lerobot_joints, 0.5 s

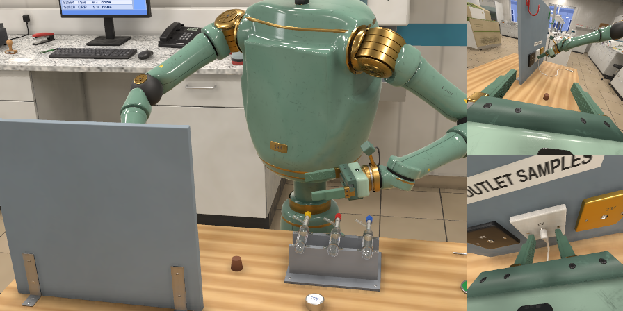R joints 68 24 -95 62 42 -18 -130, 668 -106 932, 70 40 -59, 49 -87 -1, 40. L joints -44 36 13 131 133 -36 92, 302 227 1041, 70 -71 -10, -72 -69 -7, 110. Torso joints 428. Camera 1447 1044 1724, -67 -63 -39, -67 74 -4
{"right_j1.pos": 68.1, "right_j2.pos": 23.9, "right_j3.pos": -95.2, "right_j4.pos": 61.5, "right_j5.pos": 41.6, "right_j6.pos": -18.1, "right_j7.pos": -130.2, "right_grip.pos": 36, "left_j1.pos": -43.8, "left_j2.pos": 36.1, "left_j3.pos": 12.8, "left_j4.pos": 130.9, "left_j5.pos": 133.2, "left_j6.pos": -35.7, "left_j7.pos": 91.7, "left_grip.pos": 100, "t1.pos": 427.8}

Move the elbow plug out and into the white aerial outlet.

{"right_j1.pos": 63.3, "right_j2.pos": 33.4, "right_j3.pos": -88.6, "right_j4.pos": 76.9, "right_j5.pos": 34.1, "right_j6.pos": -25.2, "right_j7.pos": -124.5, "right_grip.pos": 36, "left_j1.pos": -43.9, "left_j2.pos": 36.1, "left_j3.pos": 12.8, "left_j4.pos": 130.9, "left_j5.pos": 133.2, "left_j6.pos": -35.7, "left_j7.pos": 91.7, "left_grip.pos": 100, "t1.pos": 427.9}
